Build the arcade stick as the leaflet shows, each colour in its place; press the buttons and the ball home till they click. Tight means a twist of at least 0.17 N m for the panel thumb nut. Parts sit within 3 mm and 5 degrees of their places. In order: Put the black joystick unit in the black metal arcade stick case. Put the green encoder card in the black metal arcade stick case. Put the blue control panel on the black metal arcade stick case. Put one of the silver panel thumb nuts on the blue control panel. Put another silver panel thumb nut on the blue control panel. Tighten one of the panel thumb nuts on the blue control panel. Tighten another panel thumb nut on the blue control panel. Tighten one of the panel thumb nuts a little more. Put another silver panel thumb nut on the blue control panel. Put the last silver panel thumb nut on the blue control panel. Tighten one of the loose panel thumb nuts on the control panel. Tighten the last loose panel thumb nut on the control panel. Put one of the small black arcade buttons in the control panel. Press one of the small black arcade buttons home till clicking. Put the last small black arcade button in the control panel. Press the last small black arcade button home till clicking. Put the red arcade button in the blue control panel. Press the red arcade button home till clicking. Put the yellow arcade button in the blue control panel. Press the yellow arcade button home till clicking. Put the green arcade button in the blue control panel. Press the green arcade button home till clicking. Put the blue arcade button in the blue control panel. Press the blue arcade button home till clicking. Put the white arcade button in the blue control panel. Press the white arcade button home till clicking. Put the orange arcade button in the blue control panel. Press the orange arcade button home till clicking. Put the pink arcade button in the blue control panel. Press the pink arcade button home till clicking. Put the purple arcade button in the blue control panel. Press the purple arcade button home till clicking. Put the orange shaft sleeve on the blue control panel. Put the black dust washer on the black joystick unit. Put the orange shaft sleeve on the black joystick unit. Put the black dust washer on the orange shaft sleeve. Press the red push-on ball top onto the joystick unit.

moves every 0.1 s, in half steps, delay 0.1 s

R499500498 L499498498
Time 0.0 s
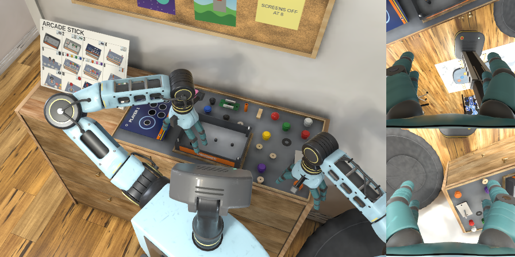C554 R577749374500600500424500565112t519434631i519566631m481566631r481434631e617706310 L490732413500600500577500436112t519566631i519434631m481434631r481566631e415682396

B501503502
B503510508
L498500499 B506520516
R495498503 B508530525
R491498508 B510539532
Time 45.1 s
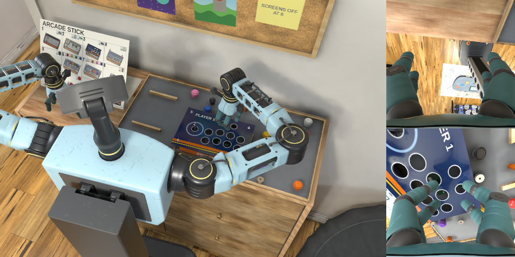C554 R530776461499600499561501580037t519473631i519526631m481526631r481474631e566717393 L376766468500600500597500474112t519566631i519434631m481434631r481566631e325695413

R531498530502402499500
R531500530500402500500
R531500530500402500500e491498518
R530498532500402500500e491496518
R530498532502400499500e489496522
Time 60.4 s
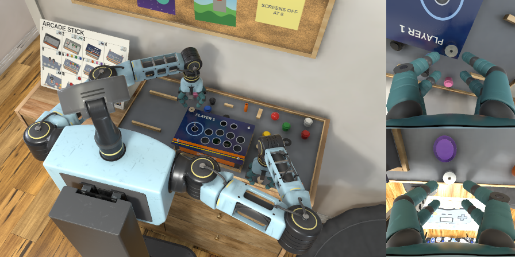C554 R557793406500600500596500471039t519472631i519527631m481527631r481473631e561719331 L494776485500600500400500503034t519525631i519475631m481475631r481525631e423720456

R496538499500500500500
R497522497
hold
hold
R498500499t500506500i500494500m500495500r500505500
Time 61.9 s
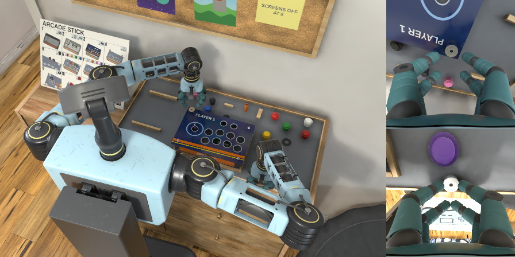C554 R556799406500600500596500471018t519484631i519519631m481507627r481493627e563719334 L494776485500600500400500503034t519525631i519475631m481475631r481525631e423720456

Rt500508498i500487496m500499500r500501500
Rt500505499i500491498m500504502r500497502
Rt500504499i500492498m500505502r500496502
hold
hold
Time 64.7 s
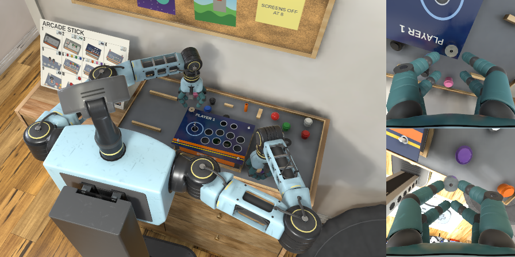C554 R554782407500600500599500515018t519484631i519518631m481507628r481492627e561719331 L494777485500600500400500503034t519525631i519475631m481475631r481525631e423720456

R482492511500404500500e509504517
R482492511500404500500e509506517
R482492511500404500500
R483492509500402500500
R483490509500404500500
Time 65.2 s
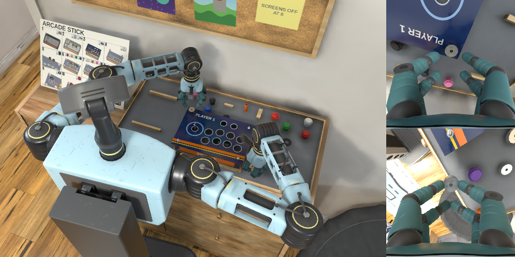C554 R551781410500600500570500571018t519484631i519518631m481506628r481493627e563719334 L494776485500600500400500503034t519525631i519475631m481475631r481525631e423720456

R483492509500404500500
R483492509500404500500
R482492511500404500500
R483492509502404501500
R482492511502404501500e506502516
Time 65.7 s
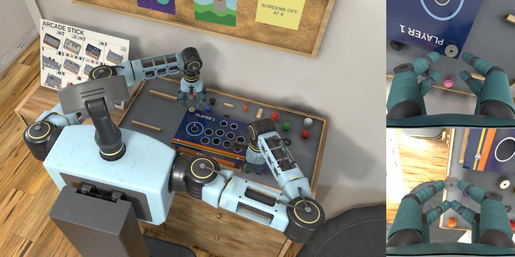C554 R548780412500600500514500599018t519484631i519518631m481506628r481493627e564718337 L494776485500600500400500503034t519525631i519475631m481475631r481525631e423720456

R483492509502402499500e506504516
R483492509501402498500e507504519
R483492509501404498500e509502519
R482492511500404500500e508502521
R482492511500404500500
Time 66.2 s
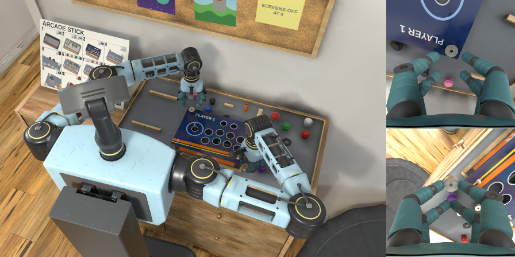C554 R545778414500600500452500587018t519484631i519518631m481506628r481493627e566718340 L494776485500600500400500503034t519525631i519475631m481475631r481525631e423720456

R482492511500404500500
R483492509500404500500
R483492509500404500500
R483492509501404498500
R483492509501404498500
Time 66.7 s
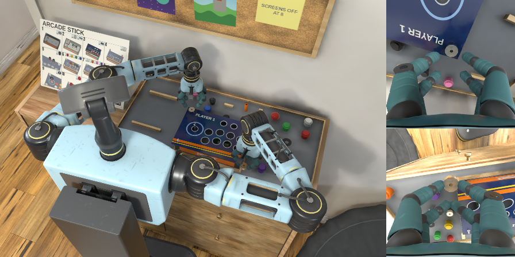C554 R543777416499600500409499541018t519484631i519518631m481506628r481493627e567718344 L494776485500600500400500503034t519525631i519475631m481475631r481525631e423720456

R483492509501402498500
R483492509500402500500
R482492511500402500500
R482492511502404501500
R480492511502404501500
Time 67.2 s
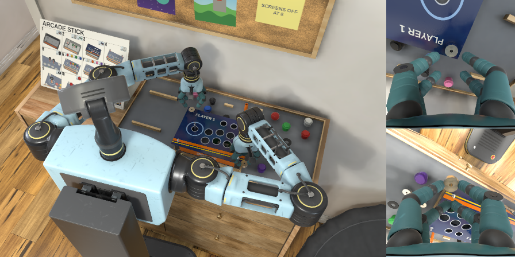C554 R540776419500600500402500478018t519484631i519518631m481506628r481493627e568718348 L494776485500600500400500503034t519525631i519475631m481475631r481525631e423720457

R483492509502404501500
R483492509501404498500
R483492509501404498500
R483492509501404498500
R482492511500404500500
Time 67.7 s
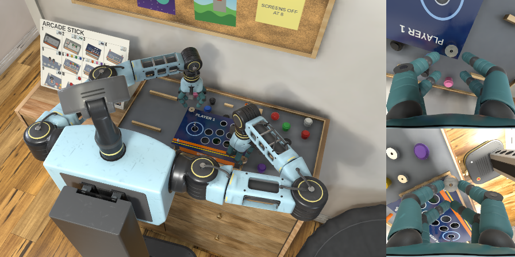C554 R537775421500600500435500424018t519484631i519518631m481506628r481493627e569718352 L494776485500600500400500503034t519525631i519475631m481475631r481525631e423720456

R482492511500404500500
R483492509500404500500
R483492509502408501500
R486494506502422501500
R488496505502440501500
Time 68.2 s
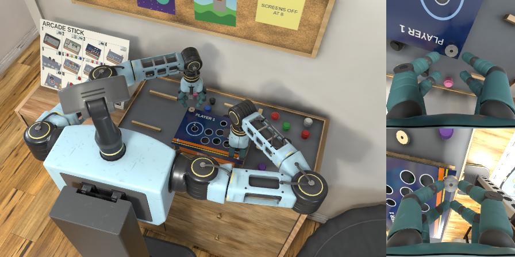C554 R534773423500600500492500400018t519484631i519518631m481506628r481493627e570718356 L494777485500600500400500503034t519525631i519475631m481475631r481525631e423720457

R491496502500462500500
hold
Rt500508497i501487495m500500499r500501500
Rt500505498i501491497m500504501r500497501
Rt500504499i501492498m500505502r500496502
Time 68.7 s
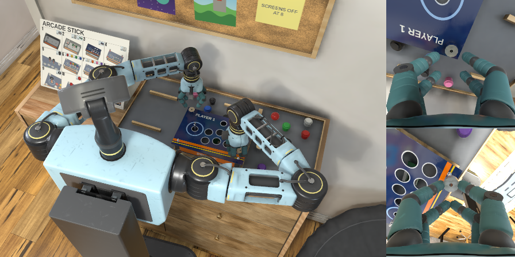C554 R533773424499600500520500402018t519484631i519518631m481506628r481492628e570718357 L494776485500600500400500503034t519525631i519475631m481475631r481525631e423720457

hold
R496500499
R496500501i501492497
R493504502
R495518503
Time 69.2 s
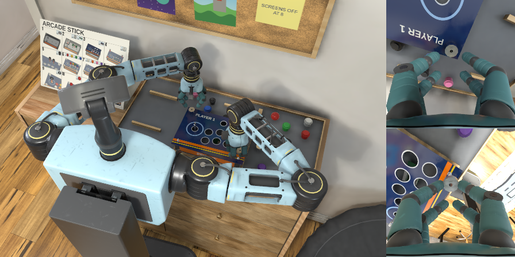C554 R533773424499600500520500402019t519483632i519518631m481511629r481489629e570718357 L494776485500600500400500503034t519525631i519475631m481475631r481525631e423720457

R496532501
R496542499
R496542499
R497534497t500506498i501492498m500499500
R497526497t500507498i501490497m500498499r500502499
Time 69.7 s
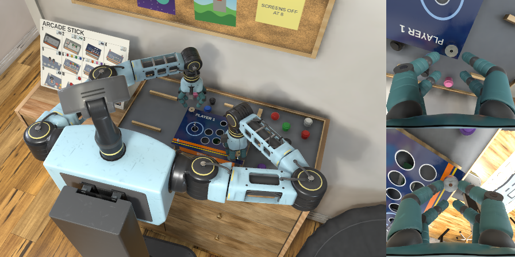C554 R532779425499600500520500402019t519483632i519518631m481511629r481489629e571719358 L494776485500600500400500503034t519525631i519475631m481475631r481525631e423720457

R499520498t500506498i501492498m500500499r500499500
R498516499i501492498m500501500
Rr500499500
Ri501491497
hold
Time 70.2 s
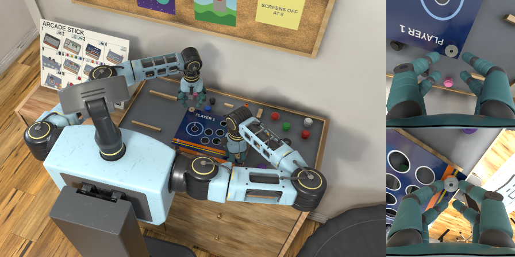C554 R532783425499600500520500402019t519483631i519519631m481511629r481488629e571720359 L494776485500600500400500503034t519525631i519475631m481475631r481525631e423720457

Ri501491497
Ri501491497
Ri501491497
Ri501491497 L496502499
L494514498
L492528500500498500500
L494538500
L494542498
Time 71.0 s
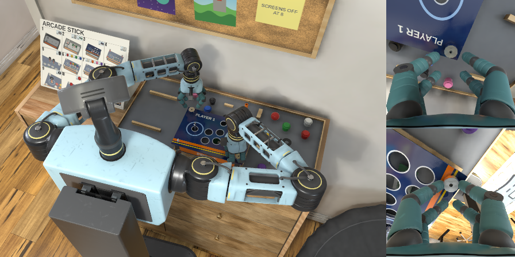C554 R532783425499600500520500402019t519483631i519519631m481511629r481488629e571720359 L494778485500600500400500503034t519525631i519475631m481475631r481525631e423721457

L497532497
hold
hold
hold
hold
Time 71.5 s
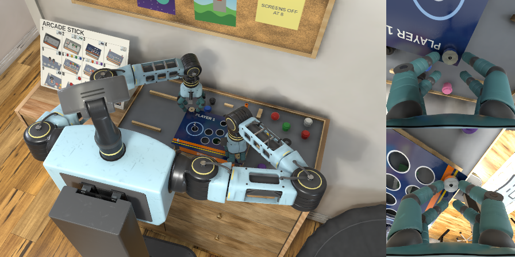C554 R532783425499600500520500402019t519483631i519519631m481511629r481488629e571720359 L494784485500600500400500502034t519525631i519475631m481475631r481525631e423724456

Ri501490497m500498500r500501500 Lt500494500i500506500m500506500r500493500
R498500499500508500500t500506498i501489496m500497499r500503499 L498500499499508498500t500498499i500503499m500503499r500497499
R499500504500546500500i501488496 L505500497499548498500t500494498i500510497m500510497r500490497
R499502510501594498500t500507498i501488496 L512500495501596498500t500495500i500505500m500505500r500495500
R504502516501632498500i501489497 L518498489500634500500t500497501i500499501
R507502519500650500500i501488496m500499499 L517498484502654501500t500502501m500502501r500498501
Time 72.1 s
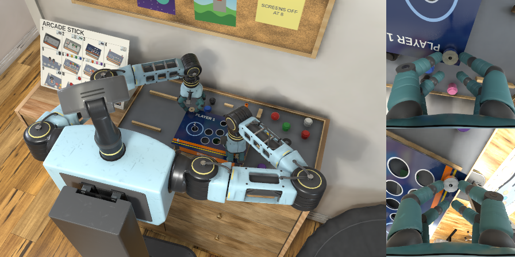C554 R532783425499600500502500400019t519483631i519518631m481509628r481491628e571720359 L495784485501600500402501520023t519519630i519480630m481483630r481517630e423724456

R511502518500658500500t500509497i501487496m500497499r500503499 L516498480502662501500t500499500i500503499m500501500r500499500
R514502515499660502500t500510496i501485494m500495498r500504498 L513498477502664499500t500493498i500512497m500510497r500490497
R517502511500662500500t500512496i501483494m500495498r500506498 L508498473500666500500t500487496i500520493m500516493r500484493
R521500506500662500500t500512495i501482493m500494497r500506497 L502498471500666500500t500487495i500521492m500517492r500483492
R523500500500662500500t500514495i501480492m500492496r500508496 L496498472500666500500t500486495i500521492
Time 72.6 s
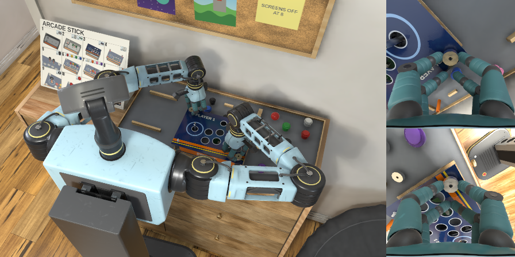C554 R535783429500600500416500446018t518483631i519518631m481506627r481493628e571720362 L498784482500600500468500595019t519518631i519482631m481491628r481509629e426723454

R522500496499662502500i501480492 L491498472501666498500m500509496r500491496
R522500490499662502500i501479492 L487498473501664498500
R521500485500662500500i501479492 L482498476502664499500
R516500480500662500500 L477498479502664501500
R513500477500662500500 L473498484502666501500
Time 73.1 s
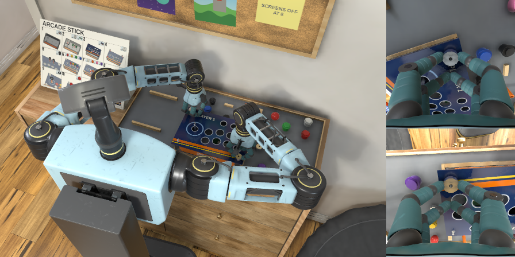C554 R539784429500600500412500548018t518484631i519518631m481506627r481494627e571720360 L497784478500600500570500572018t519517631i519483631m481494627r481506627e423723456

R508500473500662500500 L472498490500666500500
R504500472500662500500t501513495i501480492m500494497r500506497 L470498495500666500500
R498500472500662500500 L470498502500666500500
R493500473500662500500 L471498506500664500500
R487500473500662500500 L474498511500664500500
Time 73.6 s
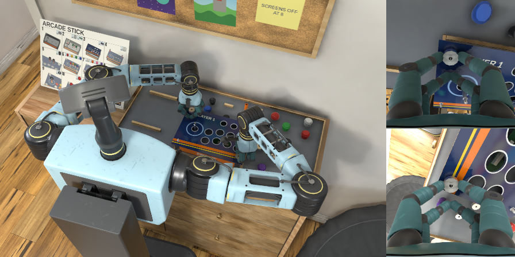C554 R542784425500600500500500600018t519484631i519518631m481506627r481494627e570718354 L493784476500600500596500471018t519517631i519483631m481494627r481506627e417723459

R482500476500662500500 L478498517500664500500
R478500481500662500500 L483498522500666500500
R475500484499662502500 L489498524500666500500
R474500490499662502500 L495498524500666500500
R473500494499662502500 L501498523502666501500
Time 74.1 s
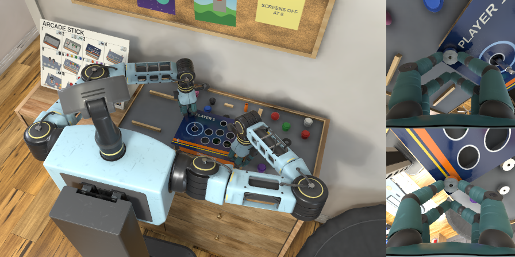C554 R539784421500600500587500549018t519484631i519518631m481506627r481494627e569717351 L489784480500600500518500402018t519516631i519482631m481494627r481506627e415722460

R473500500500662500500 L506498523502666499500
R474500505500654500500 L511498520502658499500
R482500505500614500500 L509498513501618498500
R489500503500568500500 L505498506500570500500i501521491
hold
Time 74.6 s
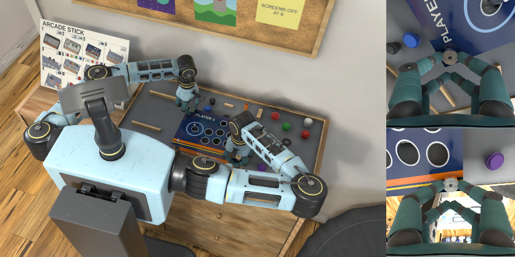C554 R534784421500600500587500451018t519484631i519518631m481506627r481494627e570718354 L491784484500600500425500434018t519516631i519482631m481494627r481506627e418722459

Lt499490496i501519492m500506497r500494497
Lt499491497i501516493m500504498r500496498
Lt499490496i501519492m500506497r500494497
Rt500510497i500485494m500495498r500505498 Lt500492497i501515494m500506497
Rt500503499i500495498m500498499r500502499 Lt500497499i500505498m500502499r500498499
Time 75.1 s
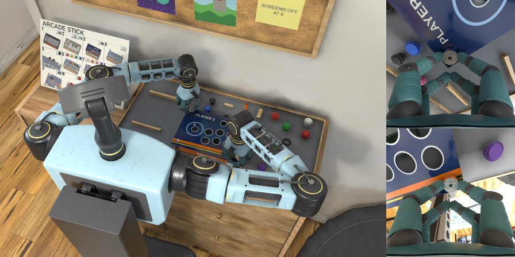C554 R534784421500600500580500440018t519484631i519518631m481506627r481494627e570719354 L491784484500600500417500445018t518516631i519482631m481494627r481506627e419722459

R501502496500492500500t500499500i500501500m500501500r500499500 L496498499500492500500t500501500i500499500m500499500r500501500
R506502493500452500500t500497500i500503500m500503500r500497500 L492498493500452500500t500503500i500497500m500497500r500503500
R513502491500404500500t500496499i500505500m500505500r500495500 L487498488500404500500t500505500i500496500m500495500r500505500
R519500493500366500500t500496500i500505500m500510502r500490502 L485498481500366500500
R523498494500346500500t500497500i500502500m500511503r500490503 L485498475500346500500i500499500
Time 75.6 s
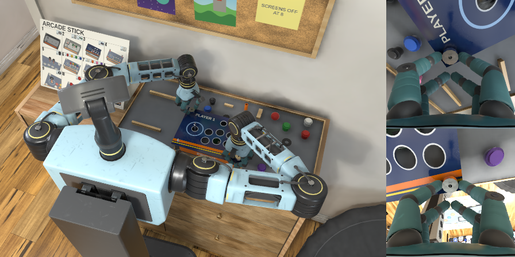C554 R535784421500600500590500456024t519480631i519520631m481508627r481491628e570718353 L491784484500600500428500430025t518520631i519479631m481491627r481509627e418722459

R523498500500338500500t500499500m500510503r500491503 L489498474500338500500m500493502r500507502
R522498504501336498500i500499500r500494502 L494498471500336500500m500492503r500509503
R519498512501334498500m500504501 L502498473498334499500m500492503r500509503
R518498516501334498500 L506500473498334499500m500494502
R513498520501334498500 L511500476498334499500
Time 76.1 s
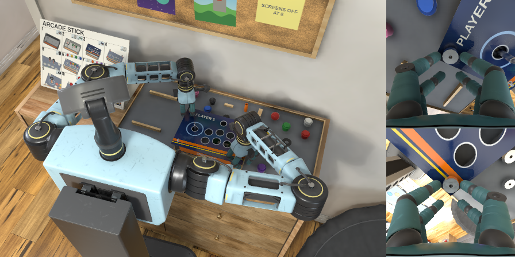C554 R540784421500600500583500556028t519478631i519522631m481520631r481480631e569717352 L489784479500600500524500403028t519522631i519477631m481482630r481518630e415722460

R508498521500334500500r500499500 L516500480500334500500r500502501
R501498523500334500500 L519498485500336500500
R497498524500334500500 L522498490500336500500m500499500r500501500
R491500524501334498500 L523498494500336500500
R486500521501336498500 L523498500500334500500
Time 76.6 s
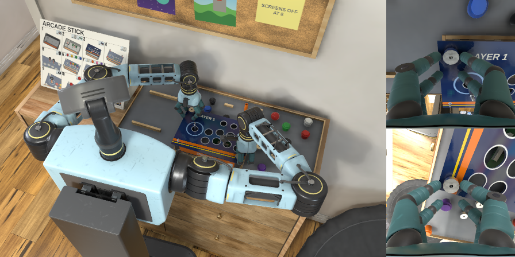C554 R542784426499600500488500599028t519478631i519522631m481521631r481478631e570719355 L493784476500600500597500476028t519522631i519477631m481479631r481522631e418722459

R482498518502336499500 L521498506500334500500
R477498514501336498500 L519498512500334500500
R474498509500334500500 L516498515500334500500
R472498504500334500500 L511498518500334500500
R471498500500334500500e504504516 L506498523500334500500
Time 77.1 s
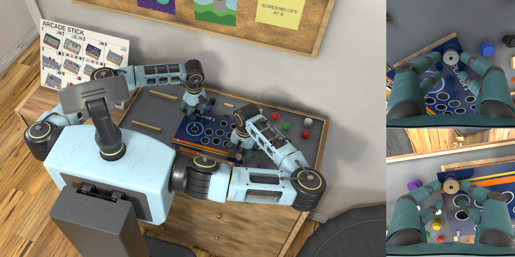C554 R539784429500600500407500536028t519478631i519522631m481521631r481478631e571722360 L497784478500600499565500576028t518522631i519477631m481478631r481522631e424723456

R473498494501336498500e502500509 L500498523500336500500
R474498488501336498500e501498504 L495498524502336501500
R476498483501336498500e501496498 L489500522502336501500
R479498479500334500500 L484500520500336500500
R484500477500334500500 L480498519500334500500
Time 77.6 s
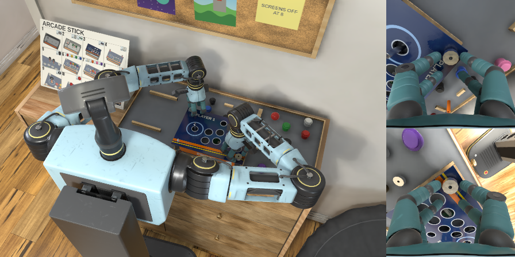C554 R534784428500600500425500434028t519478631i519522631m481521631r481478631e571722362 L498784482500600500463500593028t519522631i519477631m481478631r481522631e427723454

R489500474500334500500 L475498514501334498500
R495500474500342500500t500505500i500495500m500496500r500505500 L474498509500342500500t500496500i500506499m500504500r500495500
R498498479500384500500 L478498504500384500500
R498498487500430500500t500505500i500495500m500496500 L485498500500430500500t500496500i500506500m500504500
Rt500499500i500495500m500496500r500505500 Lt500496500i500499500m500504500r500495500
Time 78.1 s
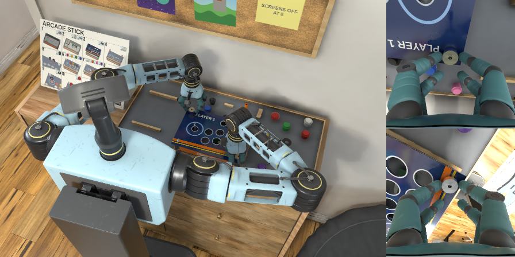C554 R532784424500600500520500402022t519481631i519519631m481519631r481481631e571720358 L494784485500600500401500515022t518519631i519480631m481480631r481519631e423723456

Rt500503499i500497499m500498499r500503499 Lt500501500i500500499m500504500
Rt500508497i500490496m500491497r500509496 Lt500496499i500508497m500506498r500494498
Rt500513495i500484493m500485494r500515493 Lt500492497i500516494m500511495r500489495
Rt500514495i500482492m500484493r500516493 Lt500493498i500513497m500507497r500493497
R498498499500508500500i500481492m500489495 L499498498500508500500t500495498i500509497m500502499r500498499
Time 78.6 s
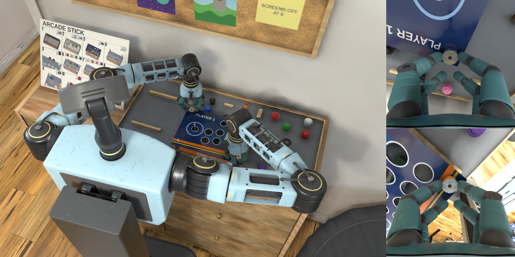C554 R532784424500600500533500406018t519482631i519516631m481510628r481491628e570720358 L494784485500600500400500502020t518517631i519481631m481488629r481511629e422723457

R496498505500550500500r500507497 L503498497500550500500
R498498514500596500500 L512498493500596500500
R500498521500636500500 L516498488500636500500
R504498522500654500500 L517498484500654500500i500510497m500501500r500499500
R508498521500662500500 L516498480501662498500t500494498i500512496m500503499r500497499
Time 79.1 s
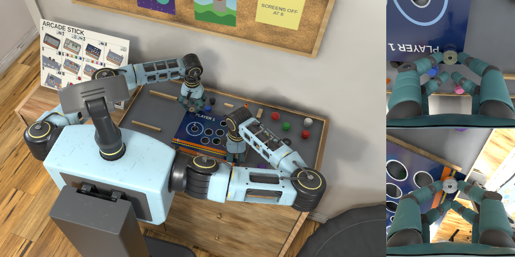C554 R532784425499600500496500400017t519482630i519516631m481506627r481495627e571721359 L496784485500600500408500538019t519517630i519481631m481490628r481509628e425723455

R513498519500664500500 L513498477501664498500t500493497i500514495m500504498r500496498
R518498516500666500500 L508498473501666498500t500491497i500516494m500505497r500494497
R522498511500666500500 L502498471502666501500t500490496i500517493m500506497r500494497
R524498505498666499500 L496498472502666501500t500489496i500519493m500507497r500493497
R525498499498666499500 L490498472502666501500r500493497
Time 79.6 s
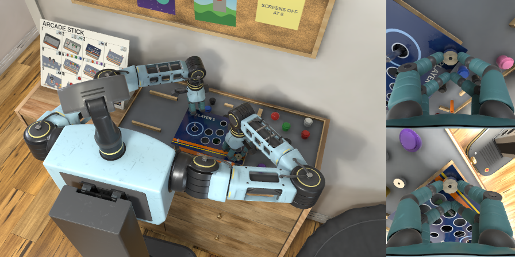C554 R535784430499600500410499456017t519483630i519516631m481506627r481495627e571722361 L498784481500600500490500599018t519517630i519483630m481493627r481506627e426723454

R525498493498666499500 L485498475500666500500i500518493
R522498488500666500500 L480498477500664500500
R520496481500666500500 L477498481500664500500
R517496478500666500500 L473498486500664500500
R512496474500666500500 L469498491500666500500
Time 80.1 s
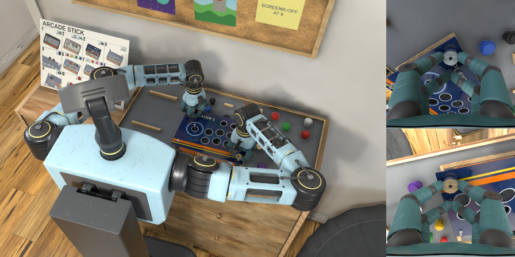C554 R540784429499600500420499560017t519483630i519517631m481506627r481495627e571721359 L496784477500600500584500555018t519517630i519483631m481493627r481505627e422722457

R507498471498666499500 L470498495500666500500
R500498471500664500500 L470498502500666500500
R494496469500664500500 L471498506500664500500
R490496472500664500500 L476498512500664500500
R483496474499666502500e498496487 L478498517500666500500
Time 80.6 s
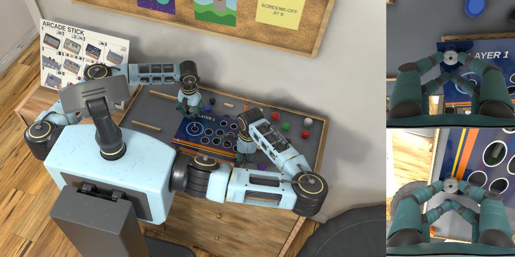C554 R542784425500600501516499599017t519483630i519517631m481506627r481495627e570717354 L492784477500600500587500451018t519517630i519483631m481493627r481505627e417722460

R480498477499666502500e499502489 L484498520500666500500
R476498483499666502500 L487498521501666498500
R472496488499666502500 L493498523501666498500
R471496493500666500500 L500498523501666498500
R471496500500666500500 L506498523502666501500
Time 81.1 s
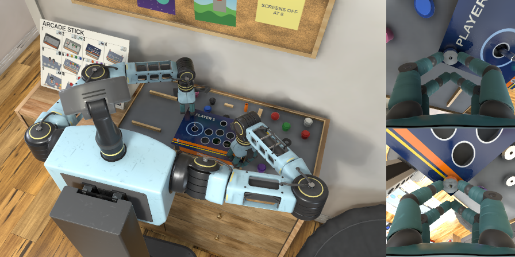C554 R539784421500600500595500531017t519483630i519517631m481506627r481495627e569717352 L489784481500600500497500400018t519517630i519483631m481493627r481505627e415722460

R472496502500658500500 L509496519502658501500
R480498505500616500500 L507496512502616501500
R487498502500570500500 L502498507500570500500
L499498502
hold
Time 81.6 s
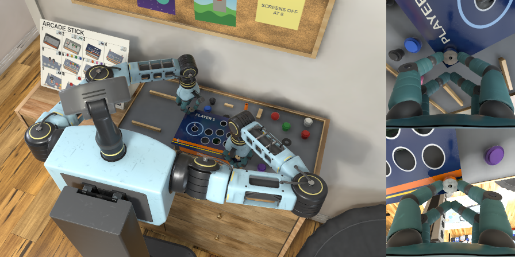C554 R534784421500600500583500444017t519483631i519516631m481506627r481495627e570719354 L491784484500600500419500441018t519517630i519483631m481493627r481505627e418722459

hold
hold
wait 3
Rt500506498i500490496m500496498r500504498 Lt500494499i500510497m500503499r500497499
R499496498502492501500t499500500i500499500m500501500r500501500 L494496498501490498500t500499500i500499500m500501500r500501500
R506496495502452501500t500498500i500502500m500502500r500498500 L490496493501450498500t500502500i500498500m500498500r500502500
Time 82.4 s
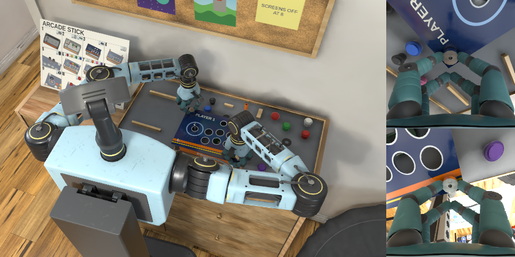C554 R534784421500600500580500440018t519482631i519517631m481507627r481494627e570719355 L491784484500600500416500445018t519517630i519482631m481493627r481506627e419723459

R511496491502404501500t500496500i500504500m500504500r500496500 L485498487500402500500t500504500i500496500m500496500r500504500
R519498493501366498500i500504500r500496500 L483498480500364500500
R523498494501346498500 L484500477500346500500
R523498500501338498500t500501500m500504501r500495501 L491498474500338500500t500499500i500500499m500496501r500504501
R524498505500336500500t500501500m500507503r500492503 L495498474500336500500t499500500i500501500m500493502r500508502
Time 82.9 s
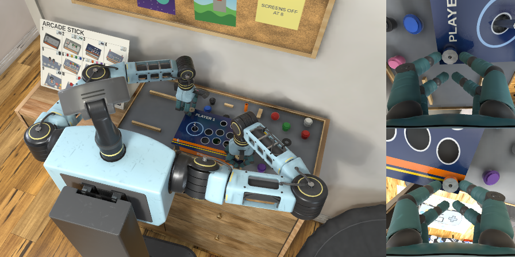C554 R537784420500600500600500505027t519478631i519521631m481511627r481490627e570717352 L489784482500600500470500404027t519521631i519478631m481489627r481510627e416722460

R520498510500334500500t500500501m500508503r500491503 L502498473498334499500t500501500i500500501m500492503r500509503
R516500515501334498500t500499500m500507503r500492503 L506498473498334499500i500500501m500492503r500508503
R513498520501334498500m500505502r500494502 L511500476498334499500i500499500r500506502
R508498523501334498500m500504501 L514500479500336500500
R503498524501334498500 L519500485500336500500
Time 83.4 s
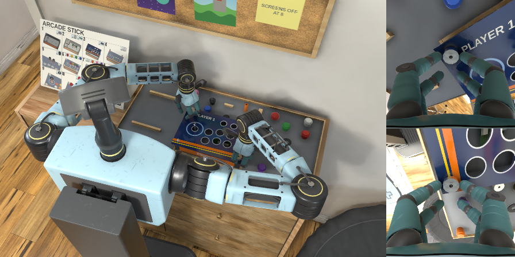C554 R541784423500600500542500591027t519478631i519522631m481520631r481480631e570717352 L491784477500600500571500430027t519522631i519478631m481480631r481520631e415722460

R497500524500334500500 L522498490500334500500m500499500
R491498522500336500500r500499500 L523498494500334500500m500499500r500501500
R486498521500336500500 L523498500500334500500
R480498517501336498500 L521498506500334500500
R477498514502334499500 L519498512501334498500
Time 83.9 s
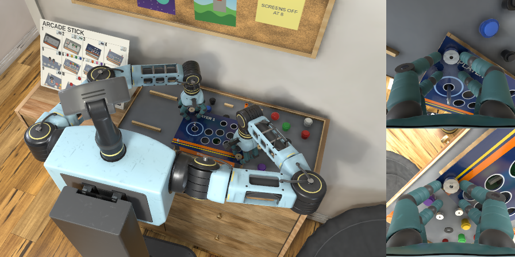C554 R541784428499600500439500579027t519478631i519522631m481522631r481478631e570721357 L495784476500600500595500531028t519522631i519478631m481479631r481522631e420722458

R474498511502334499500 L516498515501336498500
R472498504501334498500 L511498518501336498500
R471500500501334498500 L506498523500336500500
R473500494501336498500 L501498523500334500500
R474500488500336500500 L495500524500334500500
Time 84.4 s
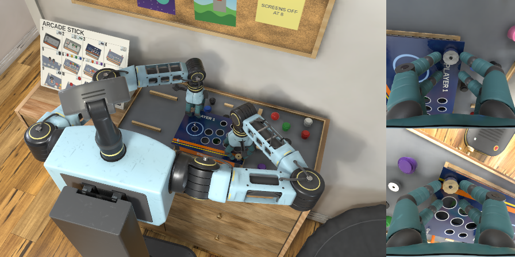C554 R536784430500600500402500482027t519478631i519522631m481522631r481478631e571724361 L498784480500600500517500599028t519522631i519478631m481478631r481522631e425723455

R476498483500336500500 L489500522500334500500
R480498477501334498500 L484500520500336500500
R484498477501334498500 L478498517500336500500
R491498474501334498500 L475498514500336500500
R495498474500342500500t500505500i500495500m500495500r500505500 L474498509501342498500t500496500i500505500m500504500r500495500
